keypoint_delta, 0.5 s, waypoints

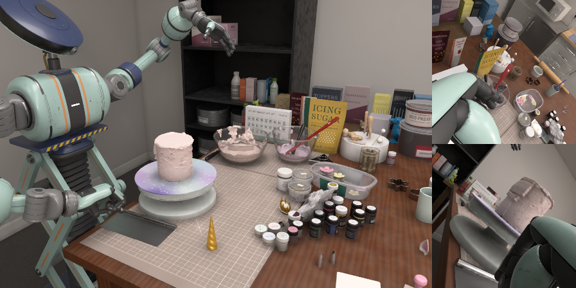R -278 510 799, 49 82 31, 60 -57 56, 0, tips 21 44 80, 17 48 125, 6 43 75, -10 40 66. L 11 97 1278, 11 52 -85, -86 -38 -35, 96, tips 15 12 123, 21 -106 124, 4 -106 125, -13 -107 122. Camera 553, 0 36 93, 100 1 0

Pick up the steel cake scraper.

R501517542521485506521482502t500500500i500500500m500500500r500500500 L500500500500500500500500500
